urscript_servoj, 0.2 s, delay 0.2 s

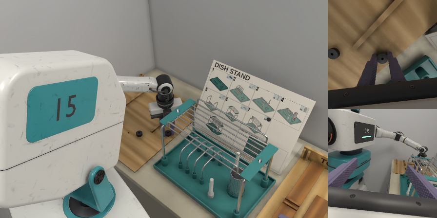R joints 28 54 -3 92 -31 106 -63, 340 -246 326, -34 94 -7, 94 34 -2, 128. L joints 84 56 -99 79 -91 76 89, 512 391 23, 0 0 -100, 91 -41 0, 27. Torso joints 372. Base. Camera 29 -368 990, 39 62 -68, 81 -58 -7
servoj([0.4827, 0.9390, -0.0592, 1.6059, -0.5408, 1.8508, -1.0948]) # right
rq_move(0) # right
servoj([1.4738, 0.9827, -1.7291, 1.3861, -1.5810, 1.3256, 1.5604]) # left
rq_move(202) # left
set_torso([0.372])
set_base([0.000, 0.000, 0.0000])

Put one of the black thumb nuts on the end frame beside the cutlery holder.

servoj([1.5041, 0.9940, -1.7165, 1.4046, -1.5744, 1.3656, 1.5732]) # left
rq_move(255) # left
